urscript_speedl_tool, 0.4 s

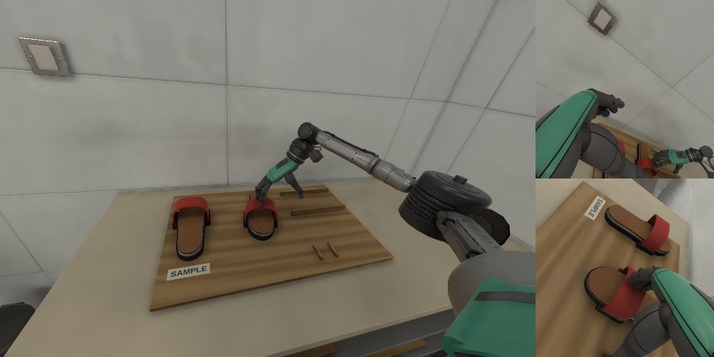R 75 365 519, 20 98 -3, -97 19 -11, 96, tips 16 -18 119, 21 112 121, 5 110 119, -12 114 118, -28 110 98. L -385 83 245, 85 23 48, 50 -3 -87, 96, tips 15 12 123, 21 -106 124, 4 -106 125, -13 -107 122, -28 -104 102. Head -31 21. Camera 1277, 4 49 87, 100 -9 0

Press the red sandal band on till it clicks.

speedl(in_tool([0.004, -0.007, -0.031, 0.00, 0.00, 0.00]), a=5) # right
rq_move(0) # right
set_thumb([-0.002, -0.029, -0.017]) # right
set_index([0.000, 0.032, -0.025]) # right
set_middle([-0.004, 0.045, -0.027]) # right
set_ring([0.000, 0.030, -0.022]) # right
set_little([-0.002, 0.026, -0.024]) # right
speedl(in_tool([0.000, 0.000, 0.000, 0.00, 0.00, 0.00]), a=5) # left
rq_move(0) # left
set_thumb([0.000, 0.000, 0.000]) # left
set_index([0.000, 0.000, 0.000]) # left
set_middle([0.000, 0.000, 0.000]) # left
set_ring([0.000, 0.000, 0.000]) # left
set_little([0.000, 0.000, 0.000]) # left
set_head([0.00, 0.00])
